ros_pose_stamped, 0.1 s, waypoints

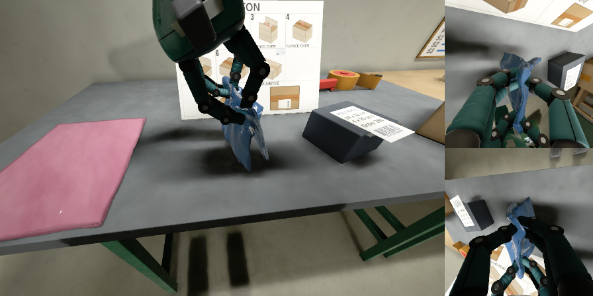R 397 -61 130, 2 -44 -90, -2 90 -44, 0, tips 0 -8 142, 12 4 145, -12 6 146. L 496 -56 128, 1 -43 -90, 3 -90 43, 1, tips 0 14 145, 12 -4 147, -12 -4 146. Base. Head -7 40. Camera 192 -10 235, 76 -9 -65, -12 -99 0
right_pose: {position: {x: 0.3966, y: -0.0610, z: 0.1299}, orientation: {x: -0.012, y: 0.974, z: -0.225, w: 0.007}}
right_gripper: {position: 0.0000}
right_thumb: {thumb_x: 0.0000, thumb_y: -0.0082, thumb_z: 0.1425}
right_index: {index_x: 0.0115, index_y: 0.0045, index_z: 0.1448}
right_middle: {middle_x: -0.0115, middle_y: 0.0062, middle_z: 0.1459}
left_pose: {position: {x: 0.4963, y: -0.0559, z: 0.1282}, orientation: {x: 0.976, y: 0.013, z: 0.002, w: 0.219}}
left_gripper: {position: 0.0007}
left_thumb: {thumb_x: 0.0000, thumb_y: 0.0138, thumb_z: 0.1450}
left_index: {index_x: 0.0115, index_y: -0.0036, index_z: 0.1465}
left_middle: {middle_x: -0.0115, middle_y: -0.0044, middle_z: 0.1461}
base: {forward: 0.0000, left: 0.0000, turn_left: 0.000}
head: {pan: -0.124, tilt: 0.705}

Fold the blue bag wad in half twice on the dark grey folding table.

right_pose: {position: {x: 0.3950, y: -0.0608, z: 0.1291}, orientation: {x: -0.012, y: 0.975, z: -0.221, w: 0.002}}
right_thumb: {thumb_x: 0.0000, thumb_y: 0.0103, thumb_z: 0.1326}
right_index: {index_x: 0.0115, index_y: -0.0117, index_z: 0.1360}
right_middle: {middle_x: -0.0115, middle_y: -0.0124, middle_z: 0.1360}
left_pose: {position: {x: 0.4980, y: -0.0556, z: 0.1285}, orientation: {x: 0.977, y: 0.016, z: 0.004, w: 0.213}}
left_gripper: {position: 0.0000}
left_thumb: {thumb_x: 0.0000, thumb_y: -0.0111, thumb_z: 0.1315}
left_index: {index_x: 0.0115, index_y: 0.0172, index_z: 0.1358}
left_middle: {middle_x: -0.0115, middle_y: 0.0149, middle_z: 0.1358}
base: {forward: -0.0001, left: -0.0001, turn_left: 0.000}
head: {pan: -0.106, tilt: 0.691}
